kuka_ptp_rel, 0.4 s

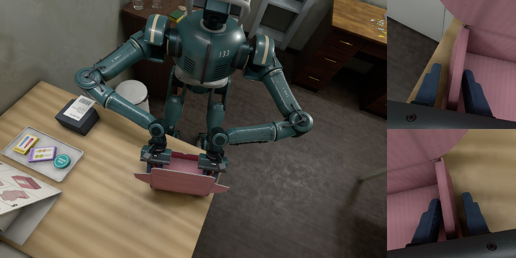R joints 82 38 -97 109 -138 71 -100, 543 -125 826, 62 1 -79, 2 -100 0, 30. L joints 81 32 -96 107 -139 77 -95, 535 95 825, 62 2 -79, 1 -100 -1, 30. Torso joints 303. Base. Camera 770 -29 1632, -51 3 -86, -13 98 12

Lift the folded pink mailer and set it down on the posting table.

R: PTP_REL {A1 2.87, A2 1.99, A3 1.57, A4 6.52, A5 2.71, A6 4.75, A7 1.26}
L: PTP_REL {A1 2.76, A2 1.57, A3 1.71, A4 6.42, A5 2.82, A6 4.92, A7 1.51}
